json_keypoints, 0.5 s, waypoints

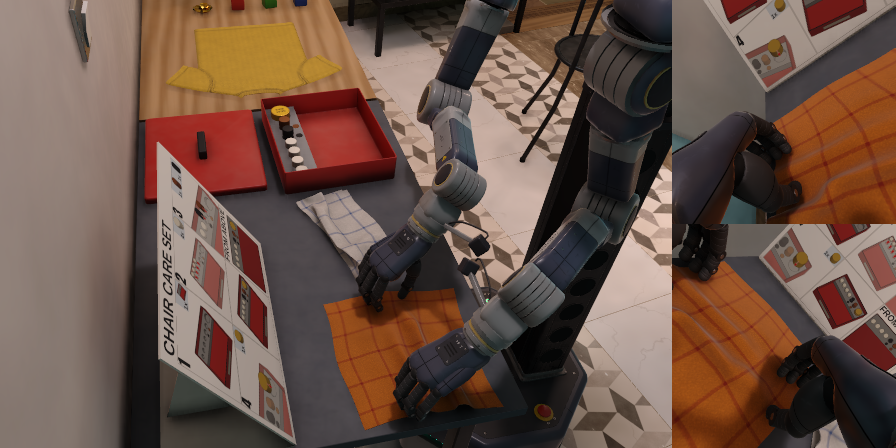R 374 187 796, 5 1 -100, 95 31 5, 36, tips 15 21 124, 21 72 125, 4 72 125, -13 73 122, -27 75 109. L 376 378 798, 10 1 -99, -98 -18 -10, 36, tips 15 -21 124, 21 -71 126, 4 -72 125, -13 -72 122, -28 -74 109. Base. Camera 631 851 1633, -16 -71 -69, -98 20 3
{"right": {"points": [368.3, 185.6, 916.1, 347.0, 178.4, 794.9, 400.5, 195.9, 797.6], "thumb": [14.6, 20.7, 124.1], "index": [21.0, 72.3, 125.5], "middle": [3.9, 71.9, 125.3], "ring": [-12.7, 73.0, 121.8], "little": [-27.1, 74.8, 109.3]}, "left": {"points": [363.7, 377.1, 916.9, 349.0, 373.4, 794.7, 403.4, 383.6, 800.5], "thumb": [14.7, -21.0, 124.3], "index": [21.1, -71.5, 125.8], "middle": [4.3, -71.7, 125.2], "ring": [-12.6, -71.6, 121.7], "little": [-27.8, -73.8, 109.4]}, "base": [0.0, 0.0, 0.000]}

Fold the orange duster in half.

{"right": {"points": [361.8, 183.5, 911.4, 358.0, 181.4, 790.4, 388.3, 191.3, 793.6], "thumb": [15.3, 24.4, 124.5], "index": [21.0, 62.8, 125.5], "middle": [3.9, 62.3, 125.4], "ring": [-12.7, 63.0, 121.8], "little": [-27.1, 66.2, 109.3]}, "left": {"points": [352.3, 376.3, 908.0, 349.2, 374.8, 786.3, 388.9, 381.9, 792.1], "thumb": [15.3, -26.4, 124.4], "index": [21.1, -58.7, 125.3], "middle": [4.4, -62.3, 125.3], "ring": [-12.6, -62.0, 121.7], "little": [-27.9, -63.8, 109.4]}}
